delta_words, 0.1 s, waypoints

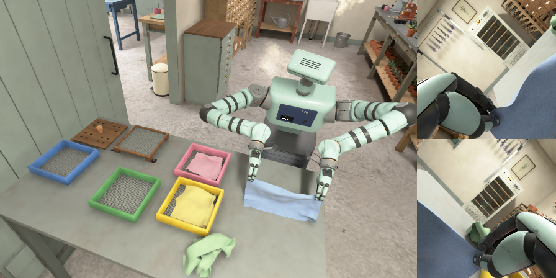R 208 738 662, -13 91 -40, -30 -42 -86, 0, tips 13 34 103, 17 45 104, 4 44 103. L 451 739 578, -14 91 -40, 30 42 86, 0, tips 13 -34 104, 18 -45 105, 4 -44 105. Base. Camera 858, 3 63 77, 100 -4 0

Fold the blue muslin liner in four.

R up 18 away 5 tipaway 6 tipright 2t500508497i499495498m500500500 L right 2 up 19 away 4 tipaway 6 ccw 1 tipright 2t501489496i499510496m499502498 B500500500
